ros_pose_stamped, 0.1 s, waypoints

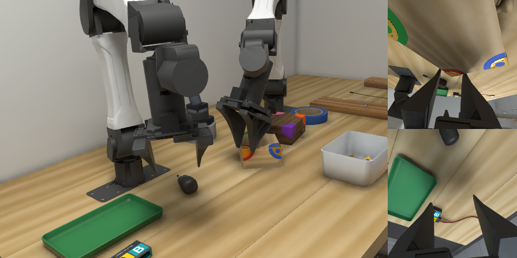R 267 -342 114, 8 0 -100, 67 74 5, 75. L 232 -85 56, -3 -50 -87, 100 -6 0, 41. Camera 757 -789 407, -66 67 -33, 73 68 -7
right_pose: {position: {x: 0.2671, y: -0.3421, z: 0.1138}, orientation: {x: 0.360, y: 0.932, z: 0.013, w: 0.039}}
right_gripper: {position: 0.0750}
left_pose: {position: {x: 0.2315, y: -0.0845, z: 0.0560}, orientation: {x: 0.704, y: 0.661, z: -0.189, w: 0.177}}
left_gripper: {position: 0.0405}

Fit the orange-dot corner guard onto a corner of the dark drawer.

right_pose: {position: {x: 0.2675, y: -0.3419, z: 0.1146}, orientation: {x: 0.359, y: 0.932, z: 0.012, w: 0.045}}
left_pose: {position: {x: 0.2319, y: -0.0858, z: 0.0570}, orientation: {x: 0.704, y: 0.661, z: -0.189, w: 0.176}}
left_gripper: {position: 0.0345}
